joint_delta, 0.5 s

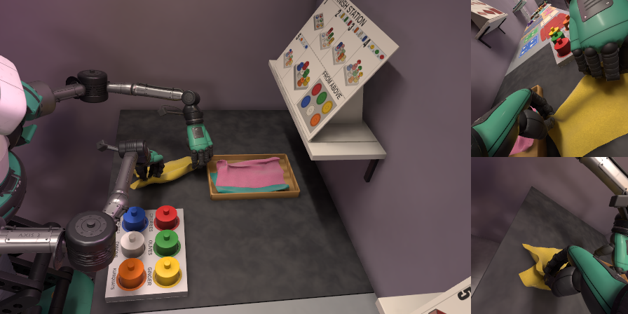R joints 99 5 -93 91 -105 53 -163, 435 205 819, -1 -3 -100, 29 96 -3, 0, tips 16 46 121, 21 59 125, 4 62 125, -13 56 122, -28 58 109. L joints 84 55 -68 74 111 -73 -63, 597 271 822, 1 -1 -100, -25 97 -1, 0, tips 14 -45 122, 21 -56 126, 4 -56 124, -13 -52 122, -27 -54 109. Torso joints 159. Base. Camera 545 -733 1694, 14 76 -64, 99 -11 10

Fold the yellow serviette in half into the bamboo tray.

R515500513512502511522500t501510496i499491497m500495498r500501500l500500500 L513503510507501486518500t503486494i500513495m501503498r500499500l500500500
